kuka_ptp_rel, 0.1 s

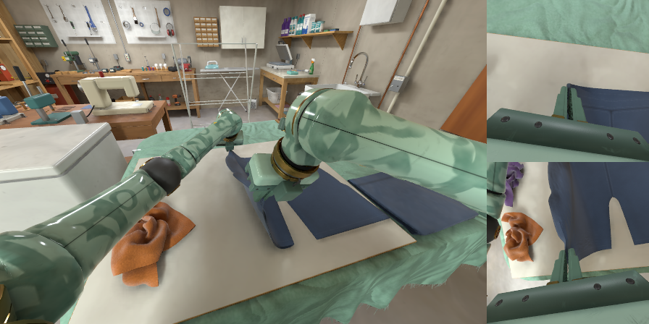R joints 107 7 -76 103 115 -97 88, 439 111 1015, 16 39 -91, 64 -74 -21, 5. L joints 83 22 -42 45 52 -91 70, 768 378 890, 47 30 -83, 54 -84 -1, 5. Torso joints 230. Base. Head 25 35. Camera 194 37 1280, 74 35 -57, 42 -91 0

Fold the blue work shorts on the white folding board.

R: PTP_REL {A1 -0.03, A2 0.04, A3 0.01, A4 0.00, A5 0.00, A6 0.01, A7 -0.05}
R: GRIP(0.0)
L: PTP_REL {A1 0.05, A2 -0.07, A3 -0.03, A4 -0.13, A5 -0.04, A6 0.06, A7 -0.04}
L: GRIP(0.0)
SET_base({forward 1.7, left -1.7, turn_left 0.00})
